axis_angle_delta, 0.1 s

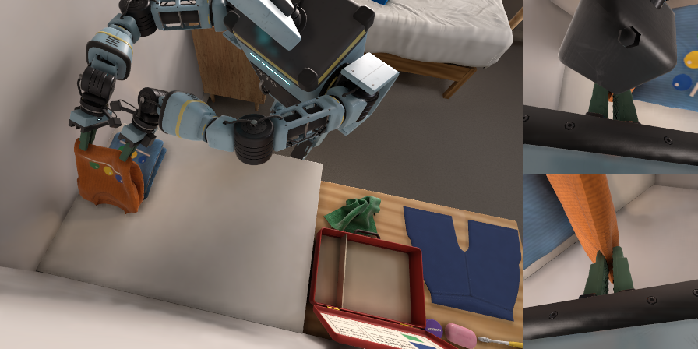R 707 -246 195, 66 9 -74, 65 43 63, 8. L 636 -129 198, 73 -7 -68, -64 -43 -64, 8. Base. Camera 632 430 915, -33 -29 -90, -73 68 5

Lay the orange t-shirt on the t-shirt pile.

right position: -1.1 -0.8 -1.2; rotation: -0.09 0.91 0.40 0.5; gripper: 0.8
left position: -1.1 -0.7 -1.3; rotation: -0.75 0.66 -0.10 0.5; gripper: 0.8
